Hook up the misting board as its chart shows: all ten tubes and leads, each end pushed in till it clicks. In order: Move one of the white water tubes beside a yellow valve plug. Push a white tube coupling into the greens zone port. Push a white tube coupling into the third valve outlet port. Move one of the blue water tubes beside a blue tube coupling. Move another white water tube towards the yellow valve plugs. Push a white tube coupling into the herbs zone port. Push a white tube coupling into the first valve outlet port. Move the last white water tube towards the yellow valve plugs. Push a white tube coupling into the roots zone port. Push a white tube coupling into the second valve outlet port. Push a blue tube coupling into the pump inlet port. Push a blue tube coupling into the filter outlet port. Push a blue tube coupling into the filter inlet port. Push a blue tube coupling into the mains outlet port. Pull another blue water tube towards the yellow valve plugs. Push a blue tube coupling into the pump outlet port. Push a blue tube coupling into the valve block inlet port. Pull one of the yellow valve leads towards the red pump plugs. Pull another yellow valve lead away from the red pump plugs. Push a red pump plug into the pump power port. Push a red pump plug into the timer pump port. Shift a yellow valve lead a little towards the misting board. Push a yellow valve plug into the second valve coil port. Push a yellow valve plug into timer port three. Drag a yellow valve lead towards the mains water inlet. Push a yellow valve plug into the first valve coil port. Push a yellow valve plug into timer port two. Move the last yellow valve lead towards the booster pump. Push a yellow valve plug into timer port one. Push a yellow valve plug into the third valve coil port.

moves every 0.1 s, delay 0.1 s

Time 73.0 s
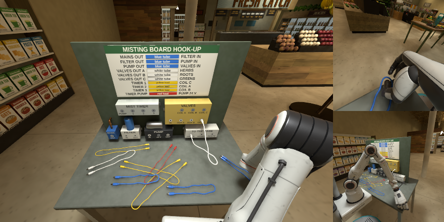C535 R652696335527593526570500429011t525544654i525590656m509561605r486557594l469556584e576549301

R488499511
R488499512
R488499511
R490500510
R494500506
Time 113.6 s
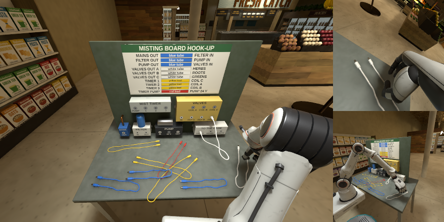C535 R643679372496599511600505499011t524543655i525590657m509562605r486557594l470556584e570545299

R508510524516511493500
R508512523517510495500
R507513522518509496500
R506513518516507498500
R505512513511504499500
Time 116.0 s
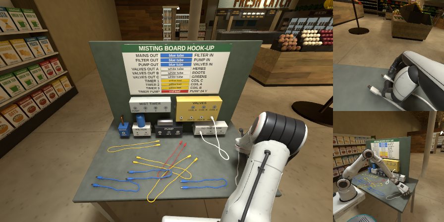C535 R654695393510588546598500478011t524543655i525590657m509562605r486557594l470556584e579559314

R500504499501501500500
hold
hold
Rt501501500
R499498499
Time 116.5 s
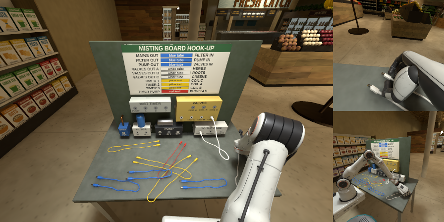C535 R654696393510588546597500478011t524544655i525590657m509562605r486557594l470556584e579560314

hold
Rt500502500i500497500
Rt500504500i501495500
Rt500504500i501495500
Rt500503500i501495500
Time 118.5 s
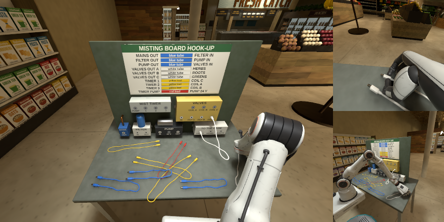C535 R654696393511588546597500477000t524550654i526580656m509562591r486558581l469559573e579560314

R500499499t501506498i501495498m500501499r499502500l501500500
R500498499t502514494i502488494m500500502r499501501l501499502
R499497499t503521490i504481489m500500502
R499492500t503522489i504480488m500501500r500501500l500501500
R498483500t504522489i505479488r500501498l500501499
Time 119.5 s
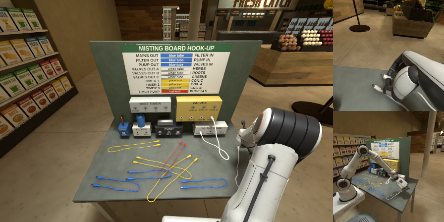C535 R645676393501589546598509480000t524552654i526579656m509564590r486561579l468559572e571547303

R475472504499495510500
R473475504499495511500
R471478505499495512500
R466482506499494514500
R460485508499493516500
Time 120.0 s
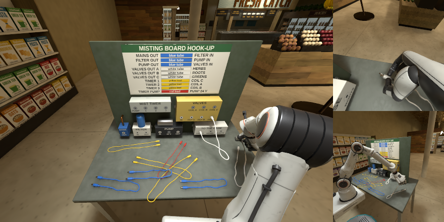C535 R629663396480588544595528488000t524552654i526579656m509564589r486561579l468559572e565541295

R455494511499492518500
R451505513499492520500
R451518516499492520500
R454526518500492519500
R462529519500493517500
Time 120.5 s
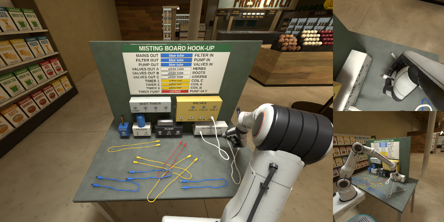C535 R602668403447577537582557498000t524552654i526579656m509564589r486561579l468559572e566544300

R470527519500494515500
R479520519500495511500
R487512517500497507500
R494505511
hold
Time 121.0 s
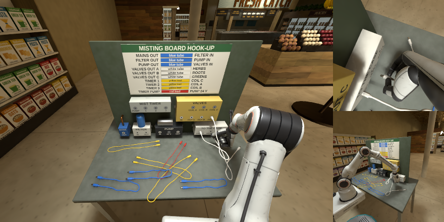C535 R591677412433567531571570503000t524552654i526579656m509564589r486561579l468559572e570553311

R499499500
hold
hold
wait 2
R500498509502503500500
R500497518503505500500
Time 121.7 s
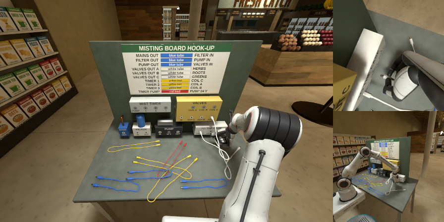C535 R591677413433567532571570503000t524552654i526579656m509564589r486561579l468559572e570553311

R499498517502504500500
R499498511
R500498507
R500499505
R500499503
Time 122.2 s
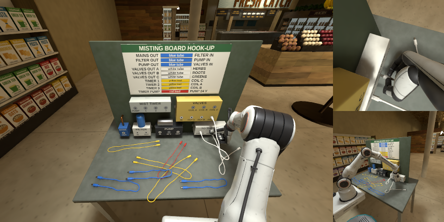C535 R591676421434566537571570501000t524552654i526579656m509564589r486561579l468559572e570556314

R499499503
hold
hold
hold
R500498503499501500500
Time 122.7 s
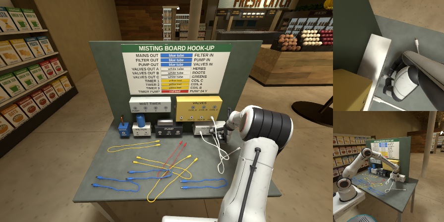C535 R591676422434566537571570501000t523552654i526579656m509564589r486561579l468559572e570556315

R499498506497502500500
R499497508497502500500
R499498508497502500500
R499498508497503500500t507522489i505479487
R498498510497502500500
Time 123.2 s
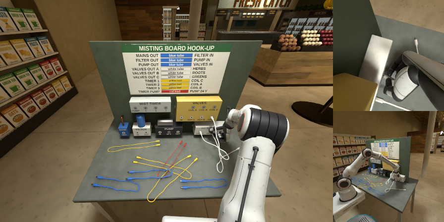C535 R591676424436567536571570495000t521552654i526579656m509564589r486561579l468559572e570558318

R498498510499501499500t506522489
R499499510
R499499508500500500500
R499498507
hold
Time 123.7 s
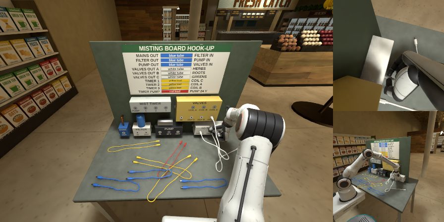C535 R591676425436568537571570492000t520552654i526580657m509564589r486561579l468559572e570559319

hold
R500499503
R500499500500500500500t505516492i503483490
Rt502506497i501494497
R499499500t499500500i500501500
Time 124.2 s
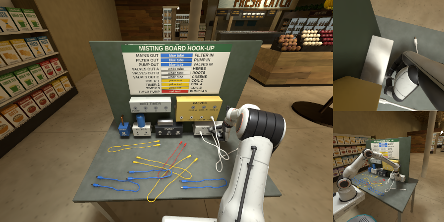C535 R591676425437568537571570492000t521552654i526580657m509564589r486561579l468559572e570559318

Rt500499500
Rt500498500i500502500
Rt501497500i500502500
Rt501494501i499507500m500499502r500499502l500499502
Rt503494500i499509499m500499508l500500504
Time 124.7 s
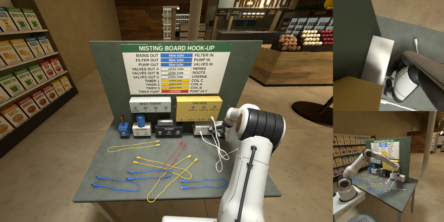C535 R591676425436568537571570492005t520547654i525585657m509563590r486561580l468559573e570559318

R500499499t503497500i499506500m500499508r500497508l501499505
Ri500501500m500500509r500498506l502497508
Rt501500500m500499508
Rt501500500m500500503r500500503l500500502
Rm500500503r500500503l500500503
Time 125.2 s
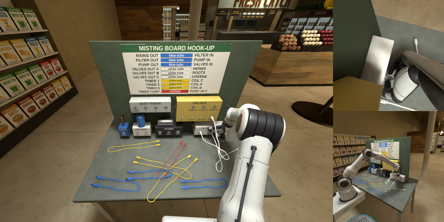C535 R591676425436568537571570492010t524544654i525590657m509562603r486558588l469556582e570559318

Rr500500503
Rr500500503
R500499498t500497500i499503500m500500501r500500503
R501498493t500492500i499507500
R502497487i499507500r500499502
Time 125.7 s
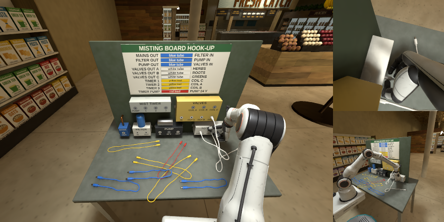C535 R591676424436568536571570492015t524541654i524593657m509562605r486558593l469556584e570558317

R503495480
R506494474500501499500
R514492466500503496500
R522492461499504491500
R527495464498507486500
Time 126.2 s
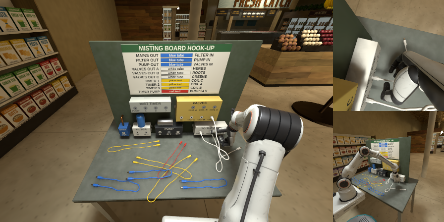C535 R598673409443572539575565489022t524536654i524597657m509562605r486557594l469556584e568549307

R528500472498509482500
R528503479498510481500
R527505484497510481500
R526506489497510481500
R524507493498510481500
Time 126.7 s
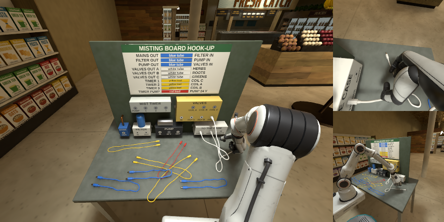C535 R615676398476586544588538473022t524536654i524597657m509562605r486557594l469556584e564545302

R524510494498511481500
R525512496498511481500
R524514498499510481500
R521515501499509482500
R516515504500508485500
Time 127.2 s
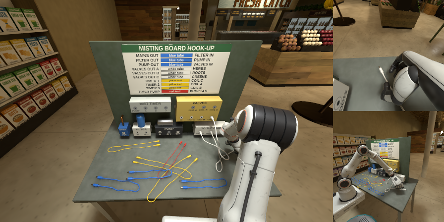C535 R630683396512590543590509457022t524536654i524597657m509562605r486557594l469556584e564551312

R511514505500505490500
R506511504500503494500
R502505502
hold
R500499500
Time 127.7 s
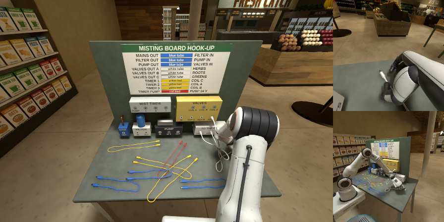C535 R634688397522588542588500452022t524536654i524597657m509562605r486557594l469556584e565557318

hold
hold
R507501503500505500500t500504500i500498500
R514504508500509500500t500505500i500498499
R517508510500510500500t501509498i501493497m500500498r500501497l501500498
R516510508500510500500t500499500i500499500m499500500r500501500l501500500
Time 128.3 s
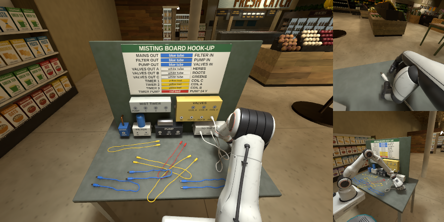C535 R639690401527588539582500443015t524542654i524594655m509562605r486557593l470556584e567562323

R510511504t500504498i501494498m500500498r500500498l501500499
R503511501501502500500t501511496i502488496m500500495r500500496l500500496
R500510499t500499501i500500501m500500501r500500501l500500501
R499507499t500494503
R499504499t499492503
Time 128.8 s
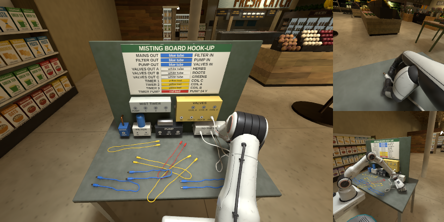C535 R642696402529588538579501439011t525543654i525591656m509561604r486557593l470556584e569568327

hold
Rm500500501
hold
hold
hold
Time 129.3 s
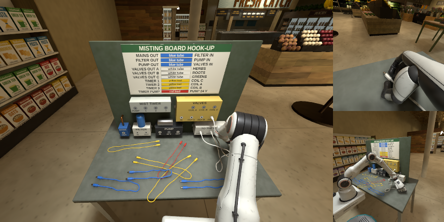C535 R642696402529588538579501439015t524540655i525593656m509561605r486557594l470556584e569568327

Rt500503500i500498500
Rt500506500i500495500
hold
Ri500495500
Ri500495500
Rt500501500i500495500
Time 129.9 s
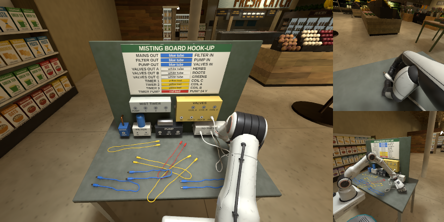C535 R642696402529588538579501439007t524546655i525587657m509561605r486557594l470556584e569568327

Rt500503500i500495500
Rt500504500i501495500
Rt500499500i501495500
R500500499t500500499i500498499m500500499
R500501499t500503498i500497497m500500496r500500496l500500497
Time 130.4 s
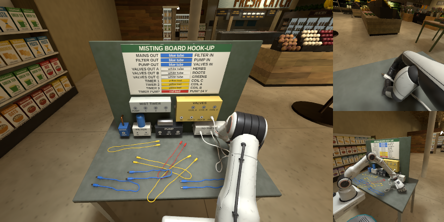C535 R642696402529588538579501439003t524547655i526581657m509561605r486557594l470556584e569568327

Rt501504498i500498498m500499495l501500496
Rt501505499i501497499m500500495r500500496l501501496
R500500499m500500495r500500496l501501496
Rm500500496r499500496
Ri500496498m500500496r499501496l500501497
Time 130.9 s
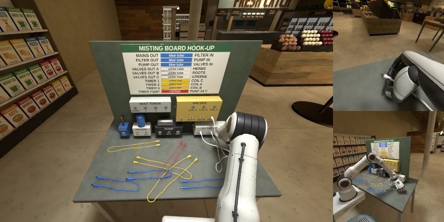C535 R642696402529588538579501439001t525549654i526581656m509561598r486557588l470557579e569569327

R500501499m500500496r500501496l500501497
Rm500500496r500501496l500501497
Rm500501496r500501496l500501497
hold
Rm500502498r499502498l500501498
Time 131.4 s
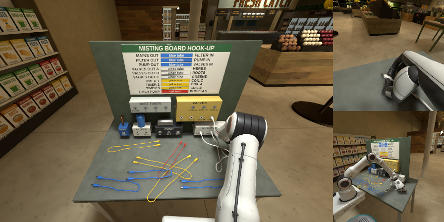C535 R642696402529588538579501439001t525549654i526581656m509562591r486558581l469559574e569569327

R500499499t501505498i501495498l500500499
R500498499t501512495i502489494m500500502r500501501l501499501
R500497499t503520491i504482490m500500502
R500492499t503522490i504480488m500500501r500501500
R498487499500499500500t504521490i505479488m500501498l500501499
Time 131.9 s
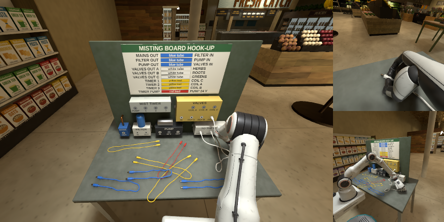C535 R642696402529588538579501439000t524552653i526580656m509563592r486560581l469558574e569568326

R486481492500492500500r499501498
R473477485500484500500t505521489i505479487
R471465487499486500500m500500499
R475454495499493500500
R474450500499495500500
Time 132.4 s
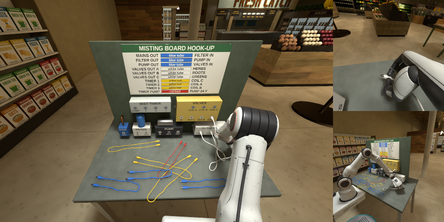C535 R631682398522588542589500454000t523552654i526579656m509564589r485561580l469559573e561552314

R471451500498495501500
R467453500498494501500
R465455501498493501500
R462457501498493501500
R460460502497493501500
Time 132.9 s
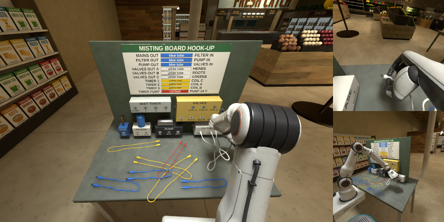C535 R614657398518589542593499464000t523552654i526579656m509564589r485561580l469559573e551540297

R456463503497493501500
R454466503498492502500
R452471503498491502500
R450476504497491502500
R447483506497490502500
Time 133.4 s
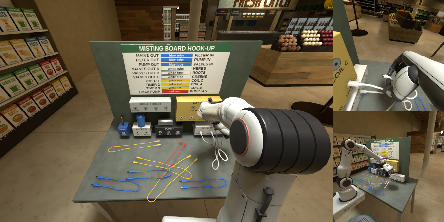C535 R589639399511591540597498478000t523552654i526579656m509564589r485561580l469559573e544535285

R445489507497490502500
R444497509497490502500
R445503512497489502500
R452508514497490502500
R460509516498491502500
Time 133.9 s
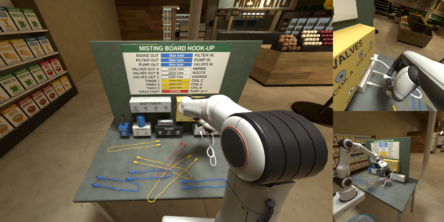C535 R560637403503593536600498496000t523552654i526579656m509564589r485561580l469559573e539535286

R472507518499493502500
R483505517
R492502511500498501500
R498500504
hold
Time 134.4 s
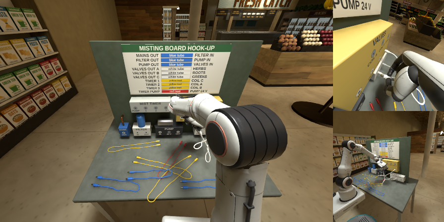C535 R549640410500594535600499504000t523552654i526579656m509564589r485561580l469559573e536537291

R500499499500500501500
hold
hold
R501499499
hold
R502499499
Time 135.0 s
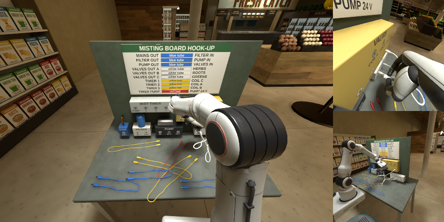C535 R549640411499594535600500504000t523552654i526579656m509564589r485561580l469559573e537537291

hold
hold
R501498499t507521489
hold
hold
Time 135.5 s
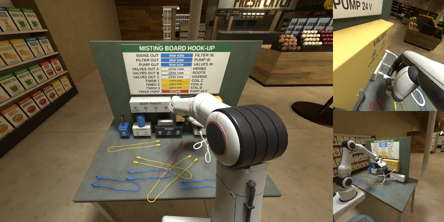C535 R549640411499594535600500504000t524552654i526579656m509564589r485561580l469559573e537537291

hold
R500500509502501500500
R499500519504501501500
R499501519503501501500
R500499512
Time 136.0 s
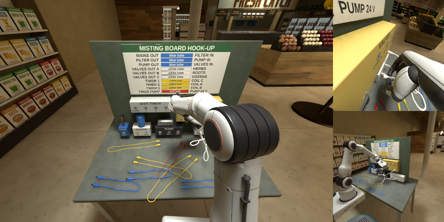C535 R549640417498593538600501503000t524552654i526579656m509564589r485561580l469559573e536539295

R501498506
R501498504
R501500503501500500500
R500499503
R500498502
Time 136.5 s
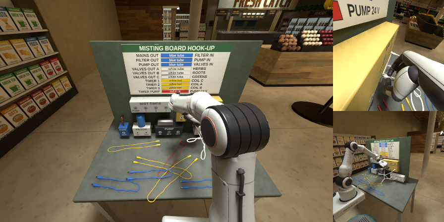C535 R549640420498592538600501503000t524552654i526579656m509564589r485561580l469559573e536540298

hold
hold
R501497501
R500496502
R500497504500501500500
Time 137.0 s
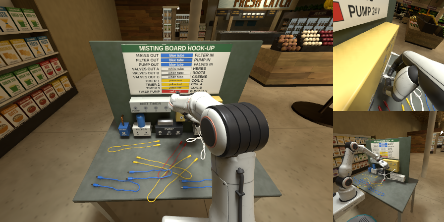C535 R549639420498592539600501503000t524552654i526579656m509564589r485561580l469559573e536540298

R500498505499502500500
R499498507498503500500
R499499507499504500500
R500498509500504500500
R500498510500503500500
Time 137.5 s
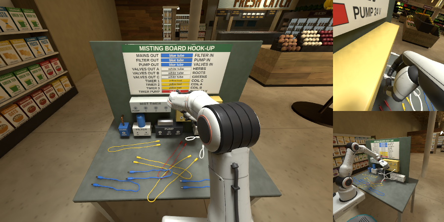C535 R548639422501593537600501496000t523552654i526579656m509564589r485561580l469559573e534543303

R500499510t505522489
R500499508
hold
R500499507
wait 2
R501499503500500500500
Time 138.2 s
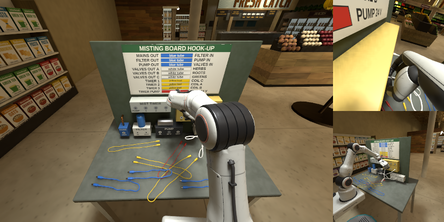C535 R548639424501593537600501495000t521552654i526580656m509564589r485561580l469559573e534543304

R501499499t505516492i504483490
Rt501506497i501494497
Rt499500500i499500500
Rt499499500i499502500
Rt500498500i499502500
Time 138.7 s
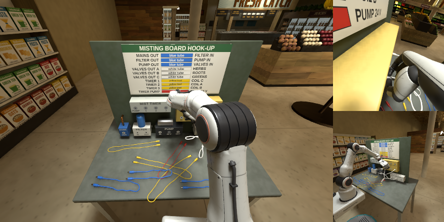C535 R549639423501593537600501495001t521551654i526581657m509564589r485561580l469559573e534543303

Rt500498500i499502500
Rt501494501i499507500m500499503r500499502l500499502
Rt502493500i499509499m500499508r500498506l500500504
Rt503496500i500505499m500497510r500499504l501499505
Rt502499500i500501500m500499510r500498509l502497508
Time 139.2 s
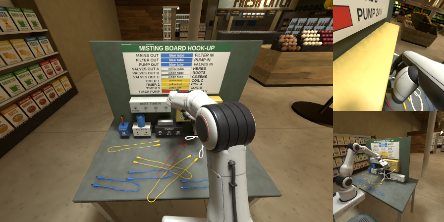C535 R549639423501593537600501495011t523544654i525590656m509562597r485559585l468559577e534543303

Rm500500507l501497505
Rm500501505r500499506l501498504
Rt501500500r500500503l500500502
Rl501500502
hold
R501499498
R501498493
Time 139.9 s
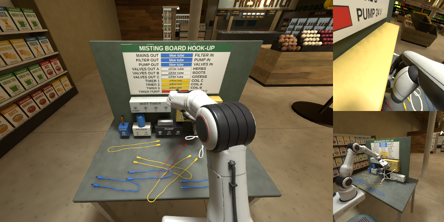C535 R549639423501593537600501495011t524544654i525590656m509562605r486557593l470555584e534543303

R501496486
R500493479
R502492473
R511490461500502500500
R521489451500505500500
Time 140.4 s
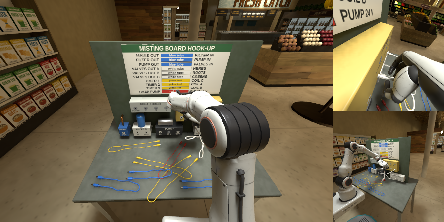C535 R549637413501593537600501495011t525544654i525590656m509562605r486557593l470555584e537537291

R529490448499508501500
R534493450499511501500
R537495453499512500500
R538496454499511499500
R540496453498512499500
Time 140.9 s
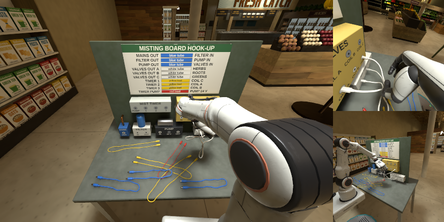C535 R567633387506592538598502479011t525544654i525590656m509562605r486557593l470555584e542532271

R540497453498512500500
R540497455499512500500
R541497456499513499500
R542498456499513499500
R542498457499513499500
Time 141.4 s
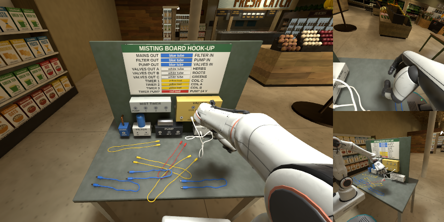C535 R589631363513593535591503458011t525544654i525590656m509562605r486557593l470555584e543531254

R542498457498513499500
R542498458498513499500
R542499458499513499500
R543499458499513498500
R543499458499514498500
